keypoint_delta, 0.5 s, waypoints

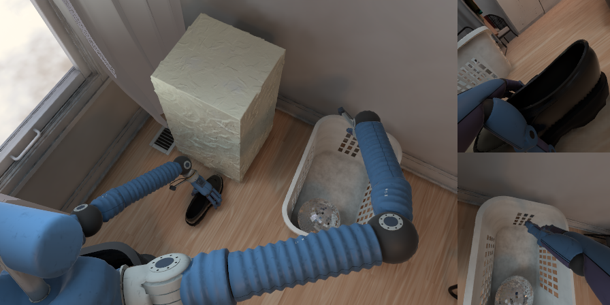R 410 1306 580, -45 87 -20, 79 49 36, 47, tips 78 101 98, 36 157 114, 6 170 120, -24 160 116. L -157 1687 495, 4 98 -21, -86 14 48, 116, tips 15 26 139, 23 -109 142, 6 -109 142, -11 -110 137. Camera 1713, -2 91 40, 100 2 0

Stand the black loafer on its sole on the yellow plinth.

R498494500496496498502502501t499500500i500501500m500500500r500501499 L500501500500500502500501502t500500500i500500500m500500500r500500500
